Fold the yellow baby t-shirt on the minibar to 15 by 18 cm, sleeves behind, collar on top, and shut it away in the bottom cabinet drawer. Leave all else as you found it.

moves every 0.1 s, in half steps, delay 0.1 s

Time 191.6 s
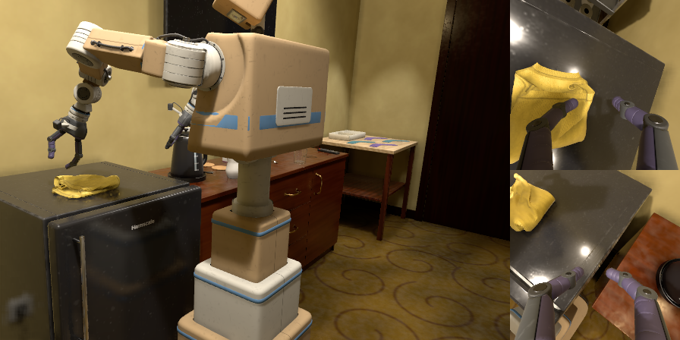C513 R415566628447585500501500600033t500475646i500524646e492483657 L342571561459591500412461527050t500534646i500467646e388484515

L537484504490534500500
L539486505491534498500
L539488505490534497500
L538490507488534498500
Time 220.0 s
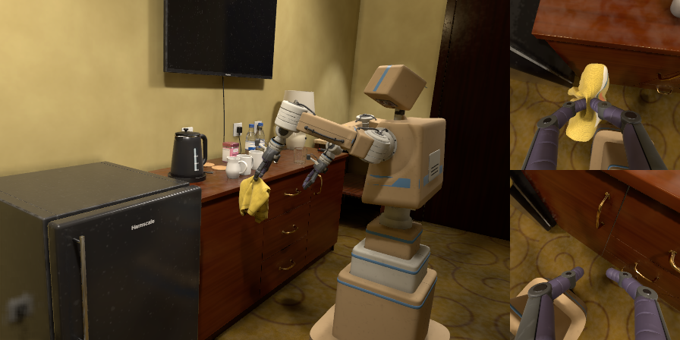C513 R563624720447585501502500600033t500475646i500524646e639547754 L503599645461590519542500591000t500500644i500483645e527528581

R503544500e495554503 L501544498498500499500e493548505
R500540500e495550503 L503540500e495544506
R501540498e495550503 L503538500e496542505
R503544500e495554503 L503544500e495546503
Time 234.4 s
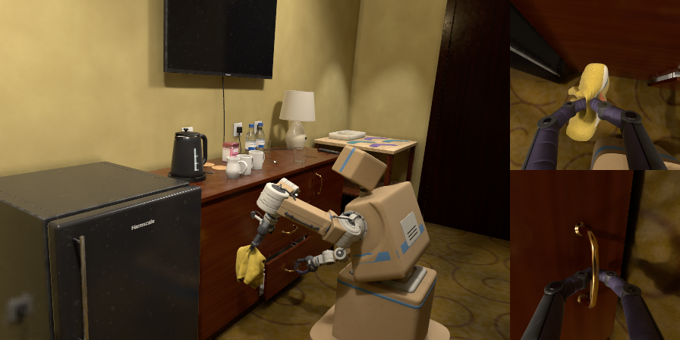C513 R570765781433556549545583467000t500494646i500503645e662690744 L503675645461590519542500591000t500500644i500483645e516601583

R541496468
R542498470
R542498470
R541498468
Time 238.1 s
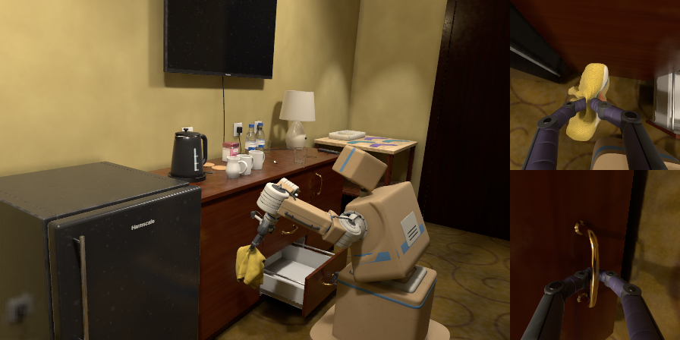C513 R618765746433556549545583467000t500494646i500503645e696688734 L503675645461590519542500591000t500500644i500483645e516601583

R512498489
R512498489
R512496489
R512498489
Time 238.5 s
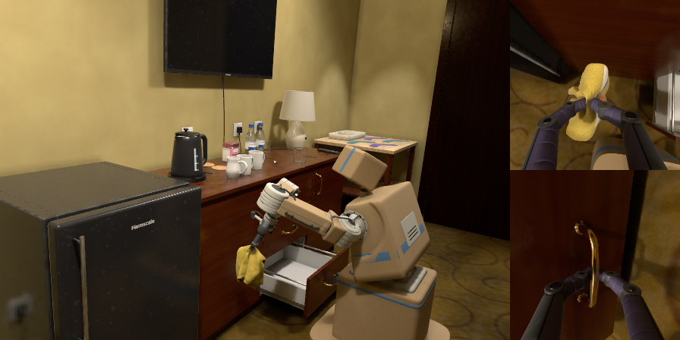C513 R620765745433556549545583467000t500494646i500503645e697688734 L503675645461590519542500591000t500500644i500483645e516601583

R512498489
R512498489
R513498487
R513496487
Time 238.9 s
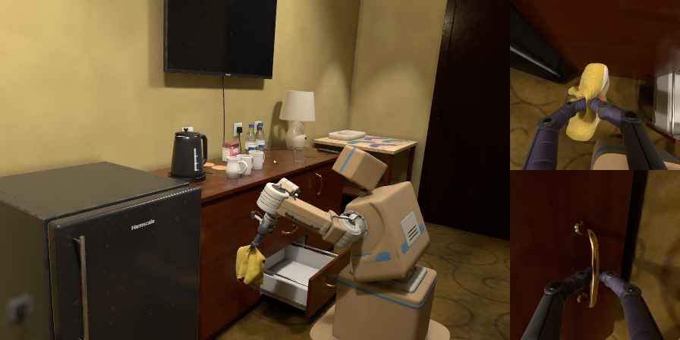C513 R622765744433556549545583467000t500494646i500503645e698688733 L503675645461590519542500591000t500500644i500483645e516601583

R512498489
R512498489
R512498489
R513498487
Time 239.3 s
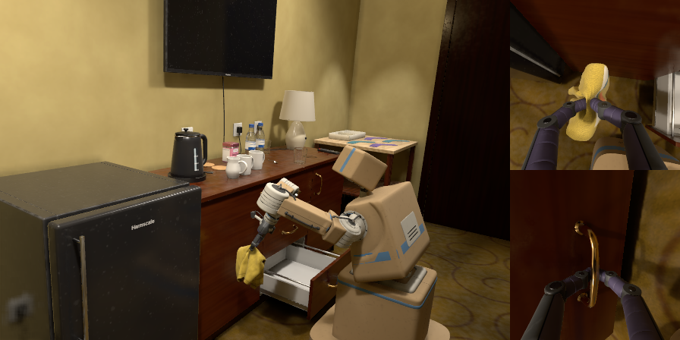C513 R624765742433556549545583467000t500494646i500503645e699688732 L503675645461590519542500591000t500500644i500483645e516601583

R512496489e500500500
R512498489
R512498489
R512496489
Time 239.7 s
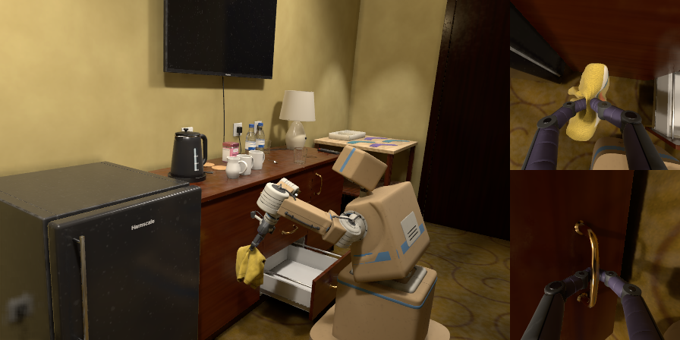C513 R626765741433556549545583467000t500494646i500503645e699688732 L503675645461590519542500591000t500500644i500483645e516601583

R512496489
R512498489
R512498489
R512498489
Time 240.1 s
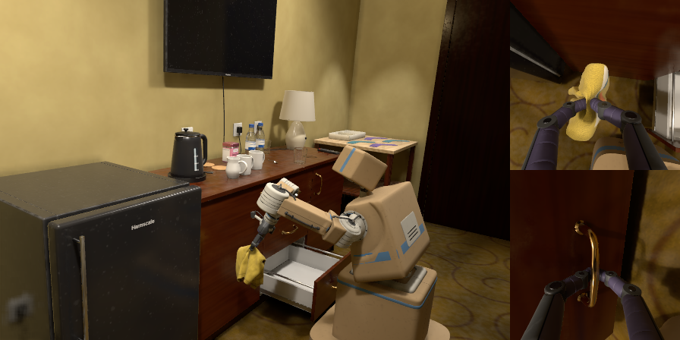C513 R628765739433556549545583467000t500494646i500503645e700687731 L503675645461590519542500591000t500500644i500483645e516601583

hold
hold
hold
R500498500
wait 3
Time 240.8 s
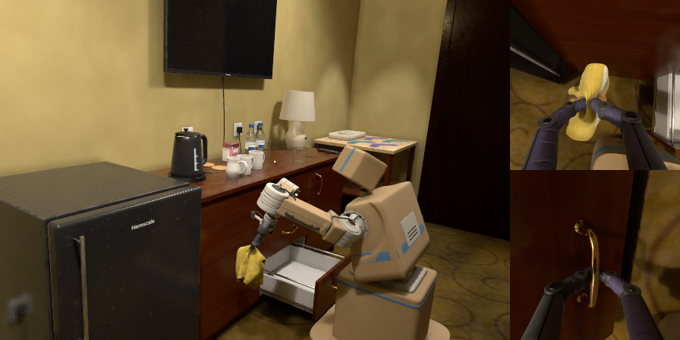C513 R629765739433556549546583467000t500494645i500503644e701687730 L503675645461590519542500591000t500500644i500483645e516601583

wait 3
Rt500527481i500466473
Rt500525482i500468475
Rt500511493i500486491
Rt500495500i500507502
Rt500483501i500520503
Rt500477501i500525503
Rt500483500i500519501
Rt500493500i500509500
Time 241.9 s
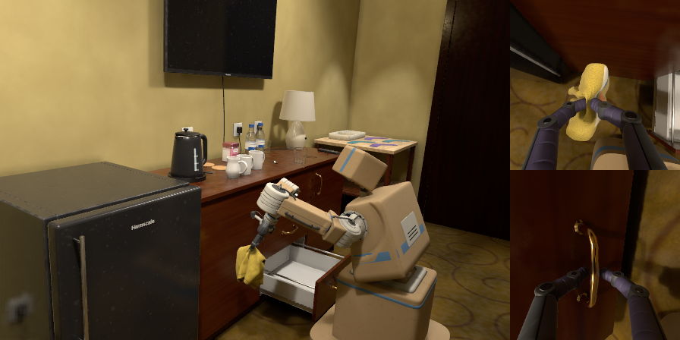C513 R629765738433556549546583467023t500479646i500518647e701687730 L503675645461590519542500591000t500500644i500483645e516601583

hold
Rt500501500i500499500
Rt500502500i500499500
hold
Ri500499500
Rt500501500
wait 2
Rt500501500i500499500
hold
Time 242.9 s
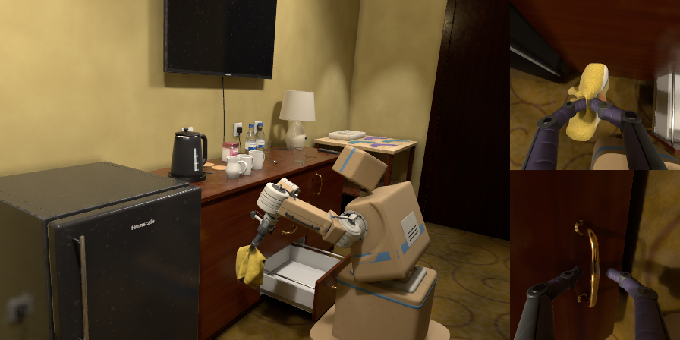C513 R629765738433556549545583467033t500475646i500525647e701687730 L503675645461590519542500591000t500500644i500483645e516601583

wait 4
R511492493
R525482481496498499500
R529468477490498497500
R523454480484496495500
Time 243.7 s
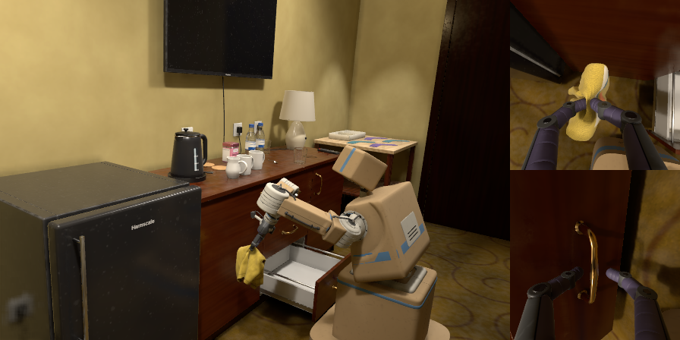C513 R632764737433557548546582466033t500475646i500525647e703686731 L503675645461590519542500591000t500500644i500483645e516601583

R513440490477494494500
R501430498469492494500
R490422503468492492500
R486422502468490492500
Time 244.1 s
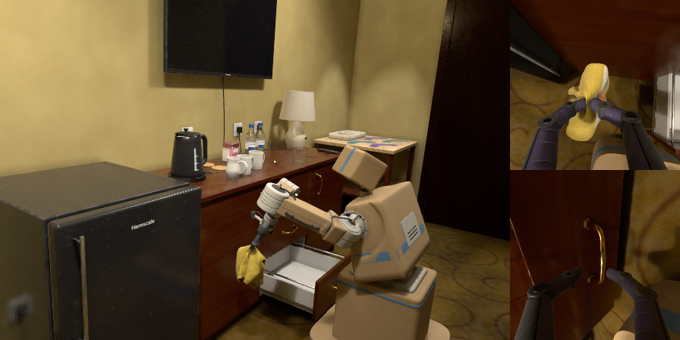C513 R635752734435567535551573455033t500475646i500525647e708673742 L503675645461590518542500591000t500500644i500483645e516601583

R479424501466490491500 L501498498
R473424502465490493500
R463428499465490493500
R450432496465490493500
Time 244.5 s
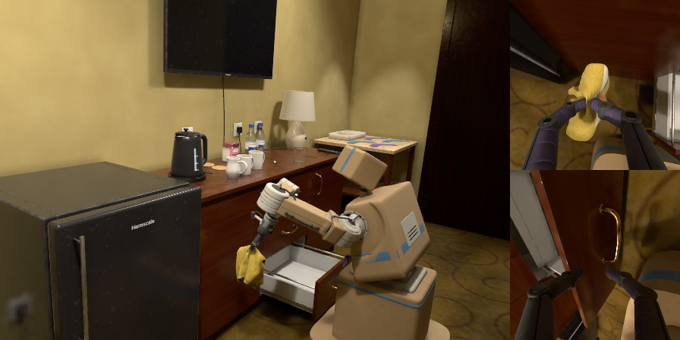C513 R630737734438577513559557442033t500475646i500525647e706652758 L503675645461590518542500591000t500500644i500483645e516601583

R444442496466490491500
R442452500467490489500
R442464502473494489500
R439476503483496492500
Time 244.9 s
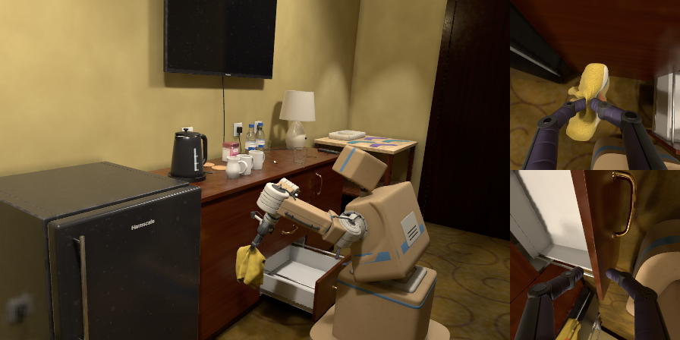C513 R618725732442581490566538435033t500475646i500525647e702639764 L503675645461590518542500591000t500500644i500483645e516601583

R432480499489498494500
R428482494492498497500
R422484492492498497500
R421486491492498497500e409548515
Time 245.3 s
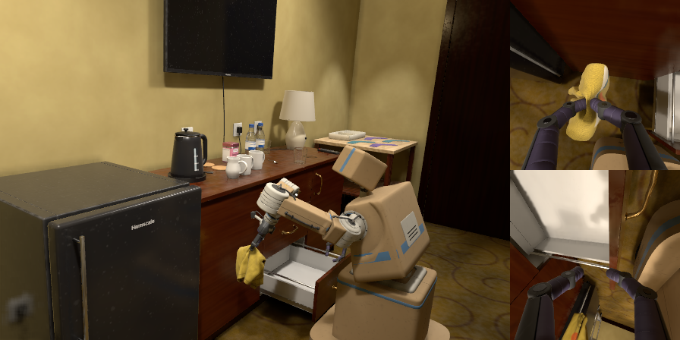C513 R605721731446582481568529433033t500475646i500525647e692650767 L503675645461590518542500591000t500500644i500483645e516601583

R418488491492498497500
R415490491494498498500
R425494489494498498500
R441494491
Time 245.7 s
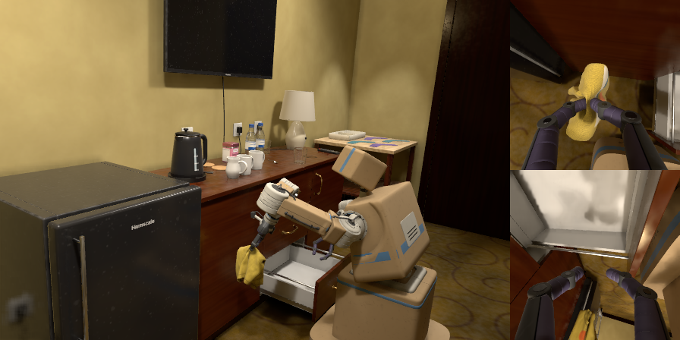C513 R587719729448582475570524433033t500475646i500525647e672659769 L503675645461590518542500591000t500500644i500483645e516601583

R464496494498500499500
R485496496
hold
hold
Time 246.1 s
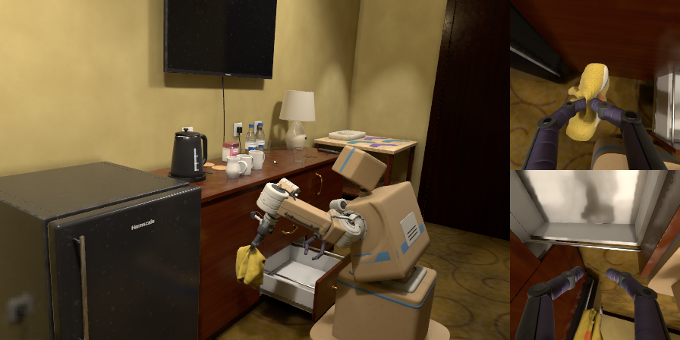C513 R578719728449582473571522433033t500475646i500525647e663662768 L503675645461590519542500591000t500500644i500483645e516601583

hold
B500498500
B500491500
B500482500
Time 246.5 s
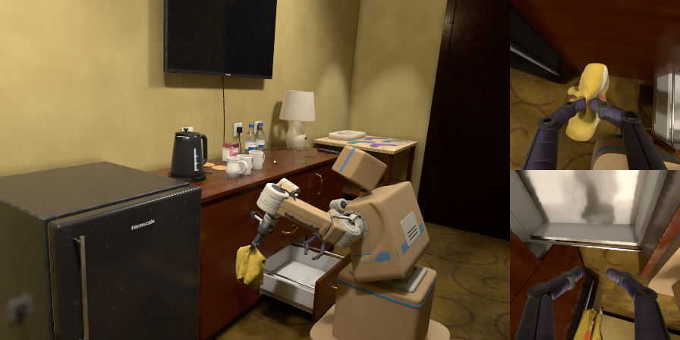C513 R578718728449582474571522433033t500475646i500525647e663662769 L503675645461590519542499591000t500500644i500483645e516601583

B499474500
R502498501 B499466499
B499458499
B500449500
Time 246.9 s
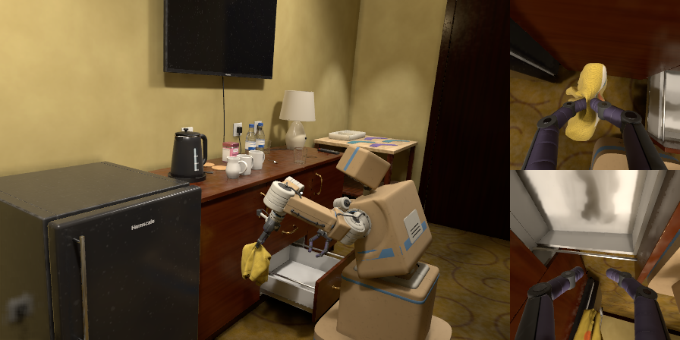C513 R586718738449582474570522433033t500475646i500525647e669662777 L510675655461590519542499591000t500500644i500483645e522601592

B500444500
B499439499
B499436499
B499432499
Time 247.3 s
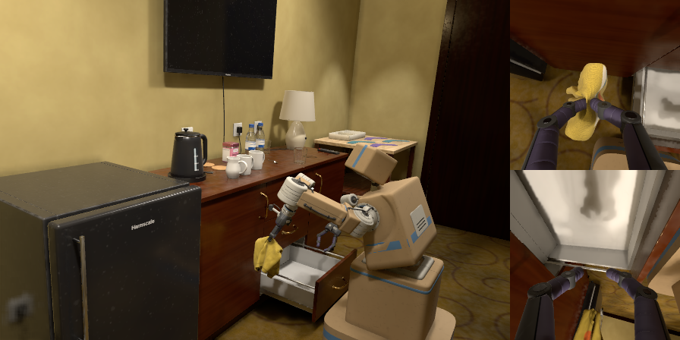C513 R601719758449582474570522432033t500475646i500525647e683662796 L525675675461590519542500591000t500500644i500483645e536601611

B499429499
B499428499
B499430499
B499432499
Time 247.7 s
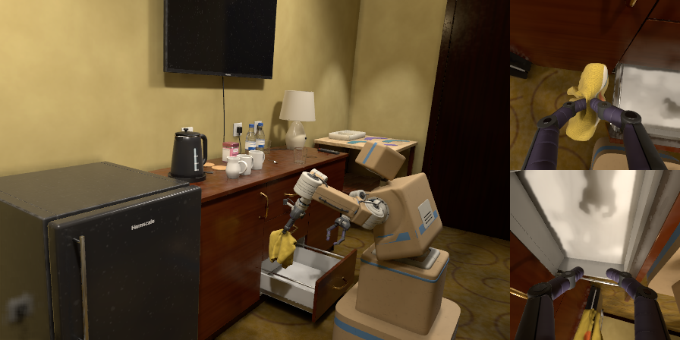C513 R619719783449582474570522432033t500475646i500525647e701662820 L543675700461590519543500590000t500500644i500483645e554601635

B499433499
B499437499
B499440500
B499447500
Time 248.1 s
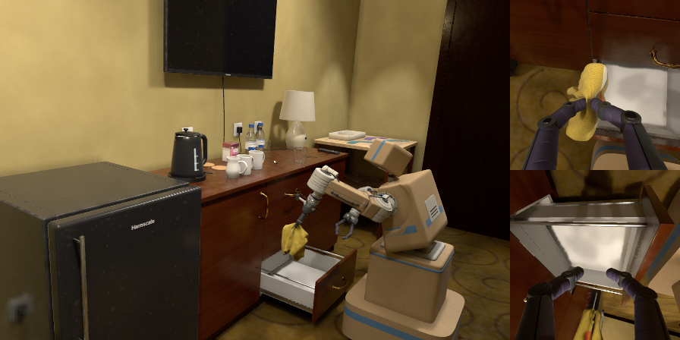C513 R636719806449582474570522432033t500475646i500525647e719662843 L560675723461590519543500590000t500500644i500483645e571601659

B499453499
L501498498502500501500 B499462499
B499470500
B500478500
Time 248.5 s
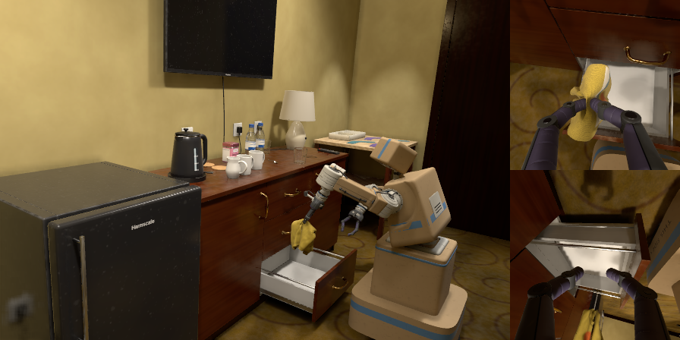C513 R647719821449582474570522432033t500475646i500525647e731662859 L571675738461590519543500590000t500500644i500483645e583601675

B500486500
hold
hold
hold
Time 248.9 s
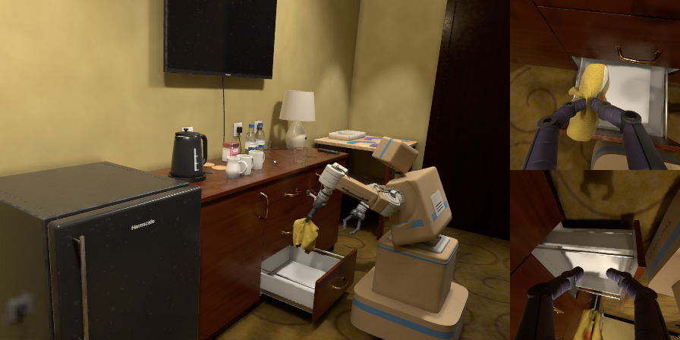C513 R650719825449582474570522432033t500475646i500525647e735662864 L574675742461590519543500590000t500500644i500483645e587601680

hold
hold
hold
hold
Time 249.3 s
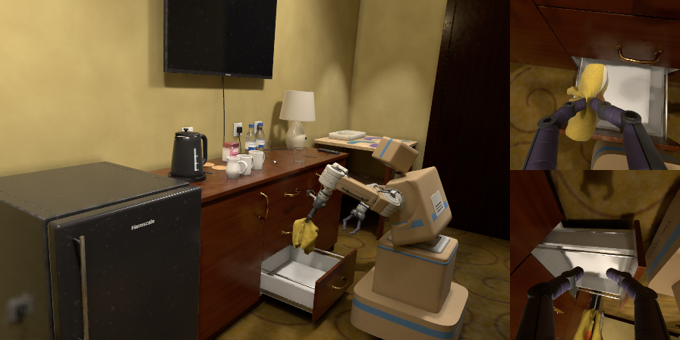C513 R650719825449582474570522432033t500475646i500525647e735662864 L574675742461590519543499590000t500500644i500483645e587601680

hold
hold
hold
hold
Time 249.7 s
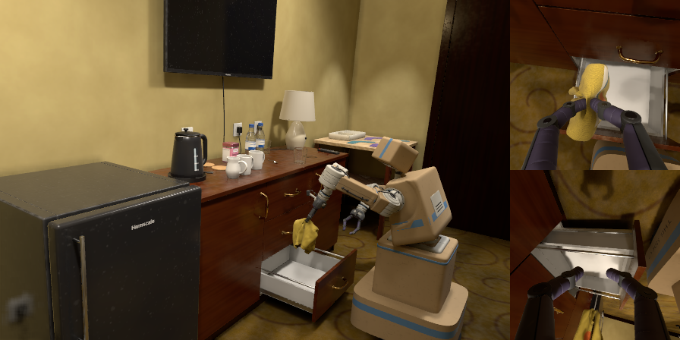C513 R650719824449582474570522432033t500475646i500525647e735662864 L574675742461590519543499590000t500500644i500483645e587601680

hold
hold
hold
hold
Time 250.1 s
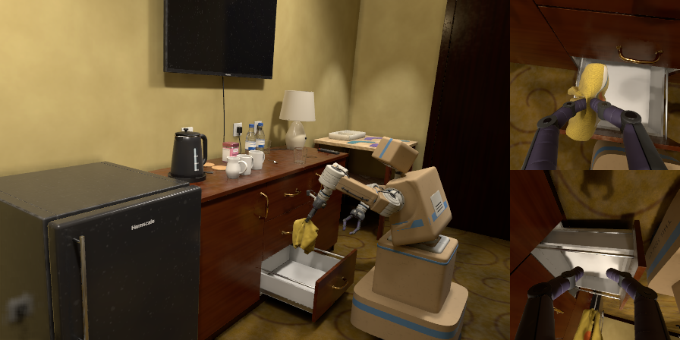C513 R650719824449582474570522432033t500475646i500525647e735662864 L574675742461590519543499590000t500500644i500483645e587601680

hold
hold
hold
hold
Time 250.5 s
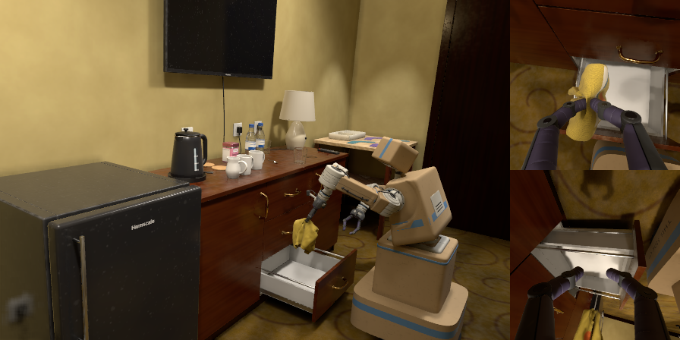C513 R650719824449582474570522432033t500475646i500525647e735662864 L574675742461590519543499590000t500500644i500483645e587601680

hold
L507502508
L513508518501500498500e501494524
L520514529e506486538
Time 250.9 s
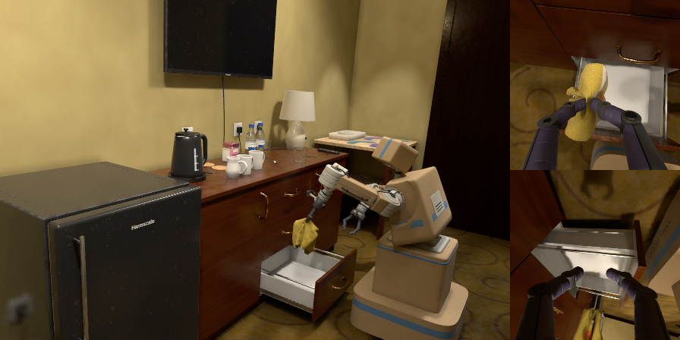C513 R650719824449582474570522432033t500475646i500525647e735662864 L575676743461590519543499590000t500500644i500483645e587601681

L525518536501500498500e508484547
L529522538502500497500e510488552
L529522538e510490552
L529524538502500497500e510494552
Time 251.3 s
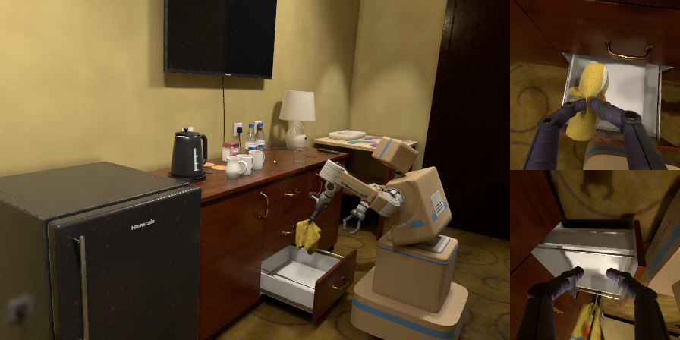C513 R650719824449582474570522432033t500475646i500525647e735662864 L580681751462590520543498590000t500500644i500483645e588598690

L526524538e509500550
L526526538502500497500
L527526537502500497500
L525526536
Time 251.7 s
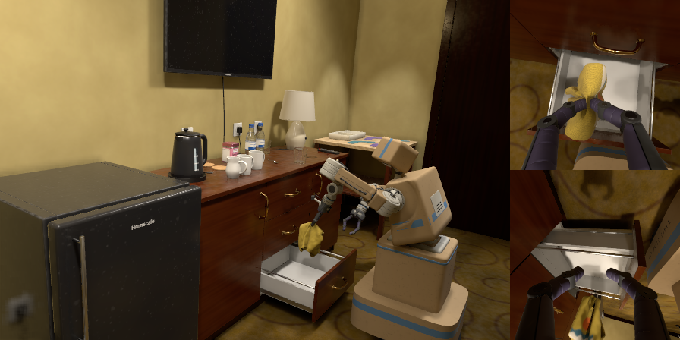C513 R650719824449582474570522432033t500475646i500525647e735662864 L585687759464591521542496591000t500500644i500483645e591597701

L527526537502500497500
L525528536
L524528534502500497500
L524528534
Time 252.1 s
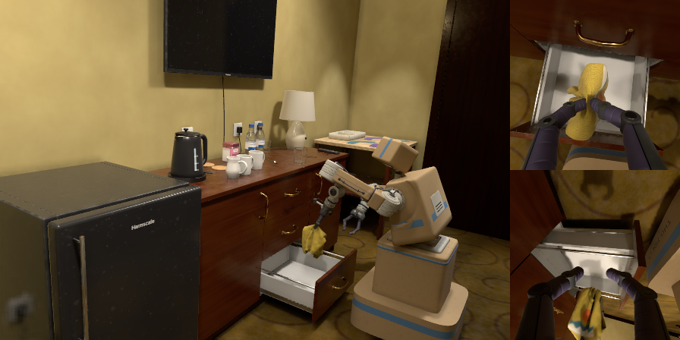C513 R650719824449582474570522432033t500475646i500525647e735662864 L590693767466592521542495591000t500500644i500483645e592602711

L527528534504500498500
L525530533504500498500
L524530534502500497500
L525532536502500497500
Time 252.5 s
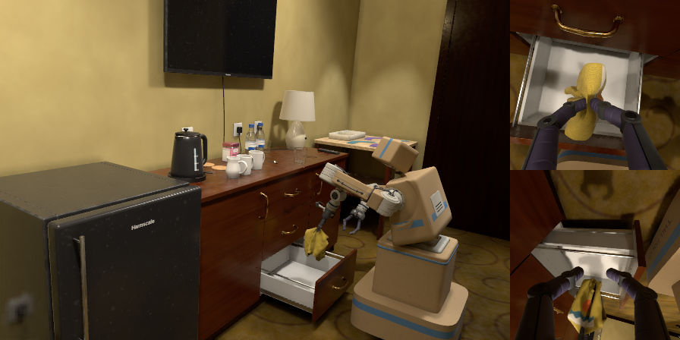C513 R650719824449582474570522432033t500475646i500525647e735662864 L596700775468592523542492591000t500500644i500483645e594607720

L527530534504500498500
L527532534505500497500
L525534536
L524536534504500498500
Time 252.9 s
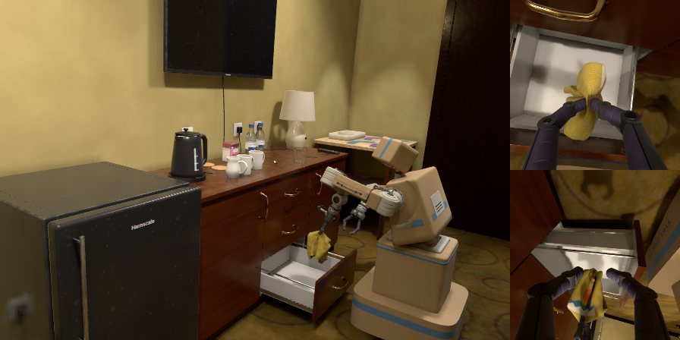C513 R650719825449582474570522432033t500475646i500525647e735662864 L601708783470592524541490590000t500500644i500483645e597613728

L524534531504500498500
L522536527505502497500
L520538526
L517538524504500498500
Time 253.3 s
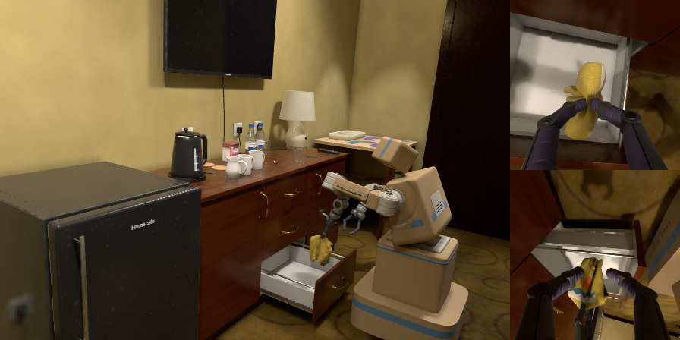C513 R650719825449582474570522432033t500475646i500525647e735662864 L606716790472592527542487590000t500500644i500483645e601621734

L515540522504500498500
L512542517504500498500
L512546514502500497500
L508550512
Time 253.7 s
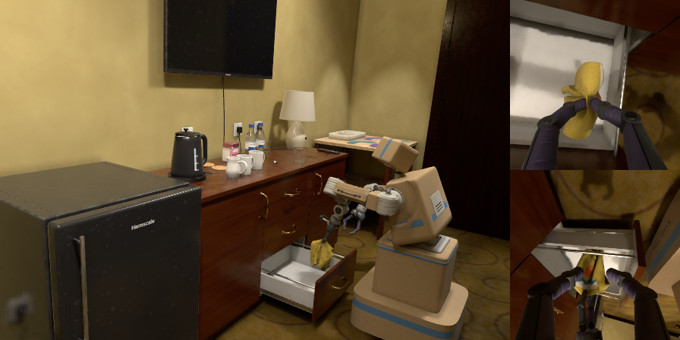C513 R650719825449582474570522432033t500475646i500525647e735662864 L609726795473592528541485590000t500500644i500483645e604629738

L505550509503500500500
L502548504504500498500
L497546495504500498500
L490544484504500498500
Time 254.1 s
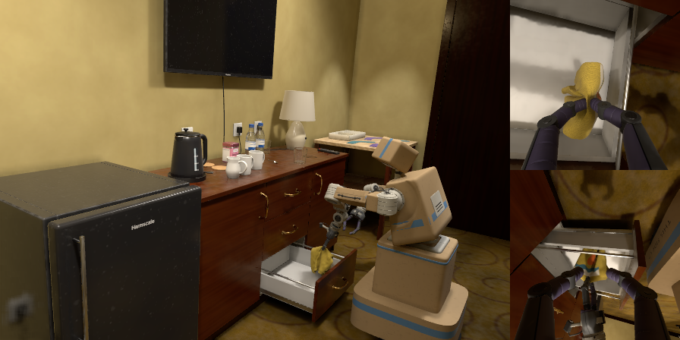C513 R650719825449582474570522432033t500475646i500525647e735662864 L610737797474592529541483590000t500500644i500483645e606637740

L483542474504500498500
L476540469504500498500
L475536464504502498500e470540458
L474534462504502498500
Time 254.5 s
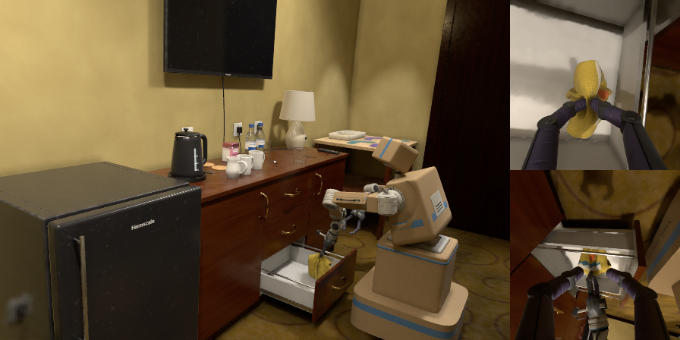C513 R650719825449582474570522432033t500475646i500525647e735662864 L606747792475592531541481589000t500500644i500483645e603644735

L473530463504500498500
L475524464505500497500e474524456
L473522460505500497500e471528446
L471522459505500497500e472524445
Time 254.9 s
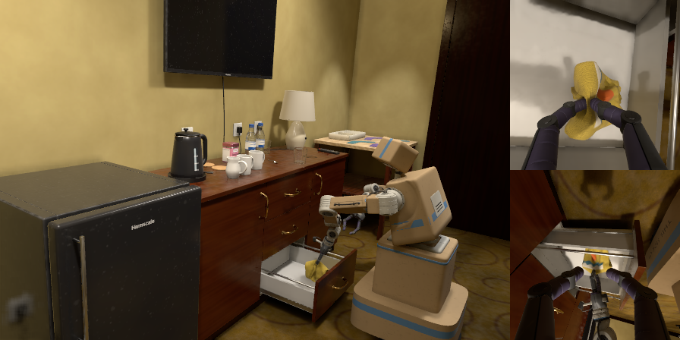C513 R650719825449582474570522432033t500475646i500525647e735662864 L600753784477591534541478589000t500500644i500484645e596650726

L470522458505500497500e475522444
L470522458505500497500e478526441
L470520458505500497500e482526439
L471520459507500495500e486522443
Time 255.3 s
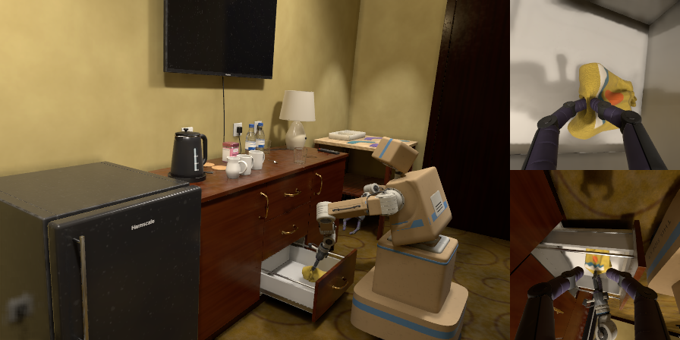C513 R650719824449582474570522432033t500475646i500525647e735662864 L593759775479591536540474588000t500500644i500484645e591655714

L471522459507500495500e490522446
L471524459507500495500e494526444
L473524460508500496500
L471522462508500496500
